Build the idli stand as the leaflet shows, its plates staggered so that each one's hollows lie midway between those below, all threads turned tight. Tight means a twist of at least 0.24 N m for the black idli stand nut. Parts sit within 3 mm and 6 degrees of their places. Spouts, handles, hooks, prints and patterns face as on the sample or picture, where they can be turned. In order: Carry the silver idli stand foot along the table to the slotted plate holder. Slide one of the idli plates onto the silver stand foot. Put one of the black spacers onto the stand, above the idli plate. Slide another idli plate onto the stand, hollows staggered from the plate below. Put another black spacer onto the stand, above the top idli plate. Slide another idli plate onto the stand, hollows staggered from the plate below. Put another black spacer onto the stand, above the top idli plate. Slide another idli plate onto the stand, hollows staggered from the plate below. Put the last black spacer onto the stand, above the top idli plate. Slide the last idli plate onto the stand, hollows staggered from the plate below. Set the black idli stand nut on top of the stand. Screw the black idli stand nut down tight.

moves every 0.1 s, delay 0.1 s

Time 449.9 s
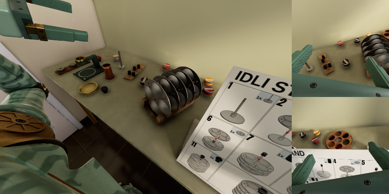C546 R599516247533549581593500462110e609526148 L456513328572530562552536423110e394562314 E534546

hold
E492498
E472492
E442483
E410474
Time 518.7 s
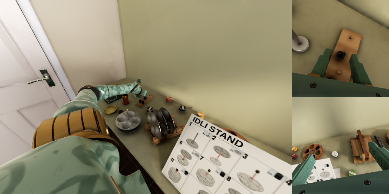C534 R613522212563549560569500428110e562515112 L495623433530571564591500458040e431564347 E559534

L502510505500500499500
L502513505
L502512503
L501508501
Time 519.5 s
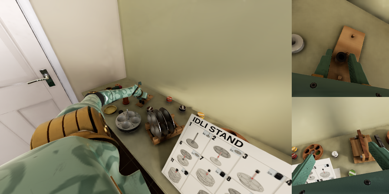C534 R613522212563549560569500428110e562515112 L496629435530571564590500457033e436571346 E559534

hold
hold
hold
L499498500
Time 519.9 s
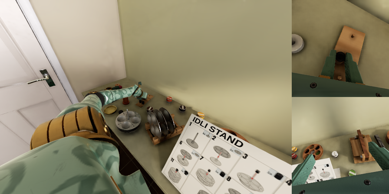C534 R613522212563549560569500428110e562515112 L496630436530571564590500457019e436571346 E559534

L500493500
L500486499
L501474496500501500500
L502466491500503501500
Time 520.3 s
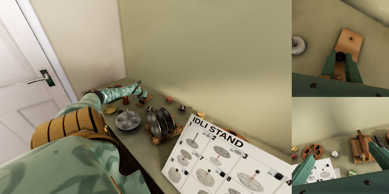C534 R613522212563549560569500428110e562515111 L496625435530571564590500457019e435569346 E559534

L506471480499505502500
L512480469498507502500
Re500500500 L516486460497510502500e508416508
L515488451496513503500e514417502
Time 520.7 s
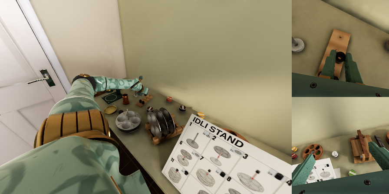C534 R613522212563549560569500428110e563515112 L500614425534572560586502450019e430551348 E559534

L503484449496514503500
L497483448495515503500
L491482450495516503500
L485482453496517502500
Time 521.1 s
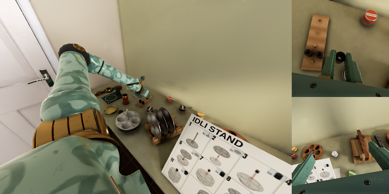C534 R613522212563549560569500428110e563515112 L501607403542577548574502433019e432521346 E559534

L479481456497518500500
L473480460497519499500
L468480463498518499500e510457472
L466480465499518498500e500469472
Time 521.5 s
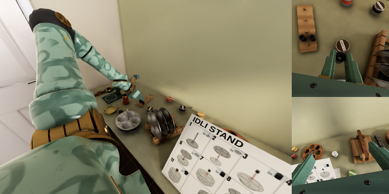C534 R613522212563549560569500428110e563515112 L493599387551579534556499417019e433500335 E559534

L465480465500518496500
L466481464502518495500
L471484464503516495500
L478491466503514496500
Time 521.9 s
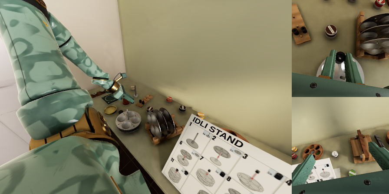C534 R613522212563549560569500428110e563515112 L476590369564574519530499405019e429489322 E559534

L486499474502510496500
L494508487501505498500
L498510497
L500506500500501500500
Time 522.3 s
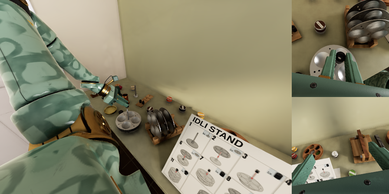C534 R613522212563549560569500428110e563515112 L472591360569571513519500402019e424489316 E559534

hold
hold
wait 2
L499502500
L498504500
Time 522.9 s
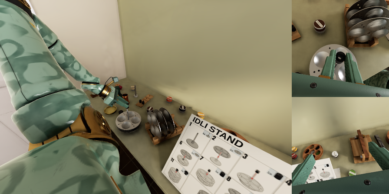C534 R613522212563549560569500428110e562515112 L472591360569571513518500402019e423490317 E559534

L498504500
L498505500
L499505500
L499505500
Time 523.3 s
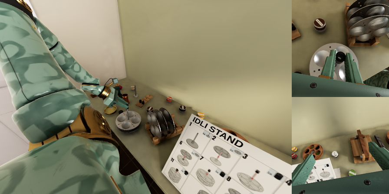C534 R613522212563549560569500428110e562515112 L471593360569571513518500402019e423492318 E559534

L499505500
L500504500
L500504500
L499503500
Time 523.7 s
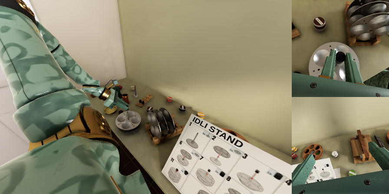C534 R613522212563549560569500428110e562515112 L471595361569571513518500402019e422493319 E559534

L499501500
hold
hold
L499503500
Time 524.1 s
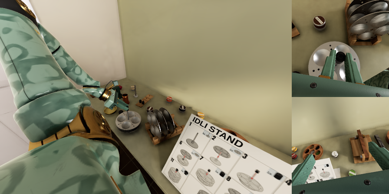C534 R613522212563549560569500428110e562515112 L471596361569571513518500402019e421494320 E559534

L499507500
L499514500e492513505
L499521500
L499526500
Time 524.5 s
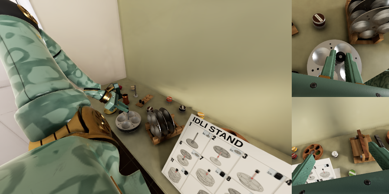C534 R613522212563549560569500428110e562515112 L471601360569571513518500402019e419497321 E559534

L499529500
L499527501
L499523500
L499516500
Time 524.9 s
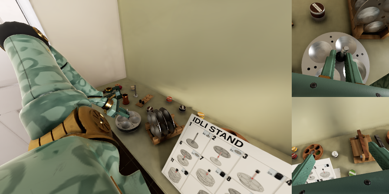C534 R613522212563549560569500428110e562515112 L471612360569571512518500402019e416507327 E559534

L499509500
L499504500
L499502500
hold
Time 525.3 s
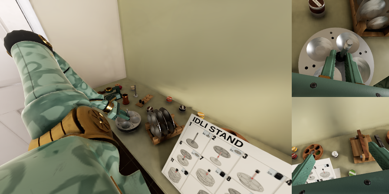C534 R613522212563549560569500428110e562515112 L471617360569571513518500402019e415511329 E559534

L499501500500500500515
hold
hold
L500500500
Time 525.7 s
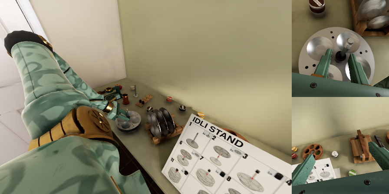C534 R613522212563549560569500428110e562515111 L470617360569571513518500402034e415512329 E559534

hold
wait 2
L496495499
L491489497500499501503
L482479496500498501500
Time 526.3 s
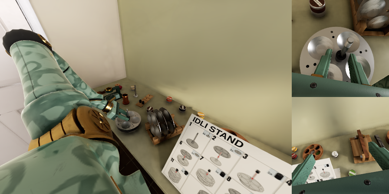C534 R613522212563549560569500428110e562515111 L470616360569571513518500402034e415511329 E559534

L475473498500497502490e502473480
L478482504500493505500
L485494510501488508496
L491500514501485509500
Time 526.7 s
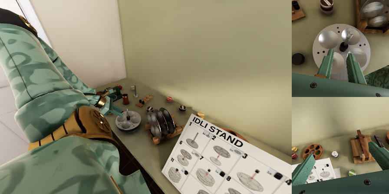C534 R613522212563549560569500428110e563515112 L460608361563575519527502404023e416501322 E559534

L496502515501484509500
L497502515501484509500
L497502514501483508500
L499500514501483507500
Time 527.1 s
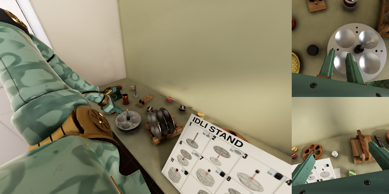C534 R613522212563549560569500428110e562515112 L458609368546582534549508413023e414500318 E559534

L500499514500483506500
L502498513499482505500e485523498
L504497513499481505500
L506496513499482504500
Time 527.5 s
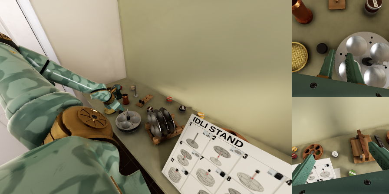C534 R613522212563549560569500428110e563515112 L459608373530586542566513426023e405510315 E559534

L507495512498482503500
L509494511497481502500
L511494510496482501500
L513493509496482500500
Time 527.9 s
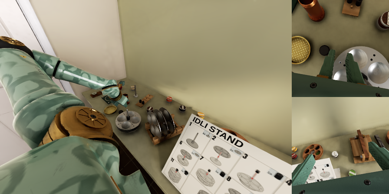C534 R613522212563549560569500428110e562515112 L463606379512588545585514450023e406515321 E559534

L515492509495482499500
L517491507494483498500
L519491506493484497500
L521491505492484496500
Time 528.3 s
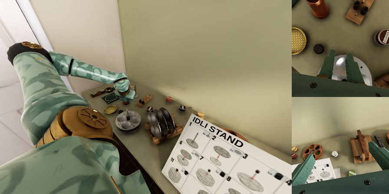C534 R613522212563549560569500428110e562515112 L470602382502592539596509474023e411519329 E559534

L522491504491485496500
L523491502490486495500
L523491500489487495500
L523492499488488495500
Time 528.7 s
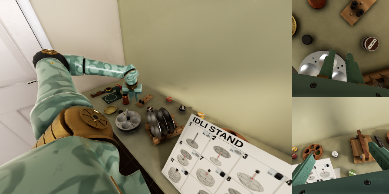C534 R613522212563549560569500428110e562515112 L480598384501597525600500496023e416525337 E559534

L524492499487488494500
L525493497486489494500
L524494496486490494500
L523494495486492494500
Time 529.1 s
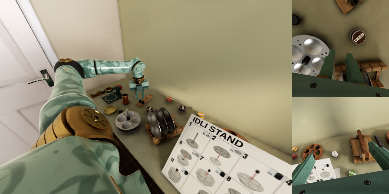C534 R613522212563549560569500428110e562515112 L491595383506600505599493514023e423534344 E559534

L523494493485493495500
L522495492484493495500
L522497492484493495500
L521497492483494495500
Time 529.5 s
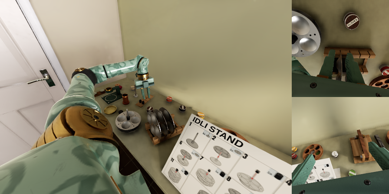C534 R613522212563549560569500428110e562515111 L501593380514597483596491527023e431544349 E559534

L520497491483496495500
L519498490483497495500
L518499489483497496500
L517500489482497497500
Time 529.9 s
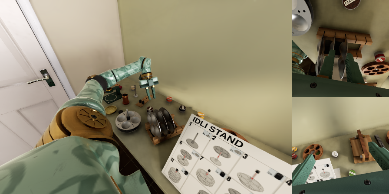C534 R613522212563549560569500428110e562515112 L510592375523588459593493536023e441553352 E559534

L516500489482498497500
L515502488484499496500
L514504486486499497500
L510507487491499499500
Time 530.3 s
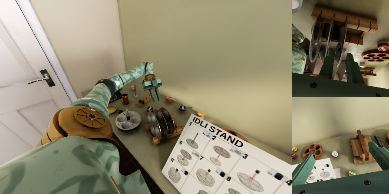C534 R613522212563549560569500428110e562515111 L517592370528574439592498540023e449559354 E559534

L506508490
L502505495
L500501498500500499500
hold
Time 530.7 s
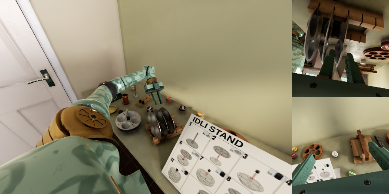C534 R613522212563549560569500428110e562515112 L520595367529570435591500540023e451562354 E559534

hold
L502502497500501500497
L505505493500501500496
L507509489500501500500
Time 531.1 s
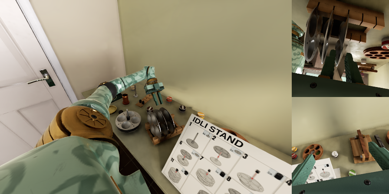C534 R613522212563549560569500428110e562515112 L520596366529570434592500540019e451562353 E559534

L508512487500501500500
L506511489
L504507492
L502504495
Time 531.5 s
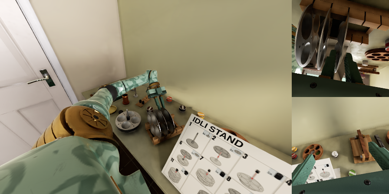C534 R613522212563549560569500428110e562515112 L523600361528570434592500539019e451565353 E559534

hold
hold
L500500500500500500481
hold
